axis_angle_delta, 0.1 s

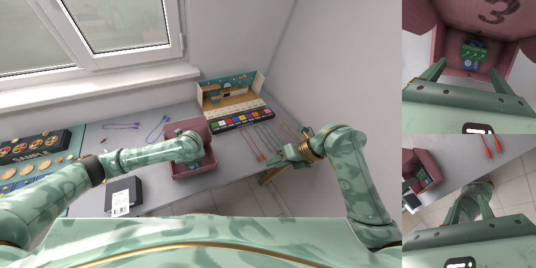R 316 -278 169, 7 38 -92, 2 -92 -38, 40. L 369 50 102, 25 6 -97, 29 -96 2, 99. Base. Head 0 54. Camera 112 -1 653, 58 0 -81, 0 -100 0

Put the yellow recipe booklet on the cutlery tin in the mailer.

right position: 0.0 0.0 0.0; rotation: -0.98 -0.19 -0.11 0.1
left position: -3.2 2.9 1.7; rotation: 0.86 0.49 0.17 0.2
base: 0.0 0.0 0.0
head: 0.1 0.0
